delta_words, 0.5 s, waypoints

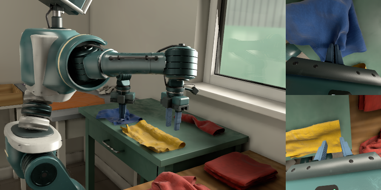R 130 381 1089, 0 100 0, 56 0 -83, 38. L -80 452 1388, 0 100 0, 98 0 -18, 2. Base. Camera 1291, 1 24 97, 100 -4 0

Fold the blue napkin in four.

R right 0 L down 5 tipaway 0 open 13
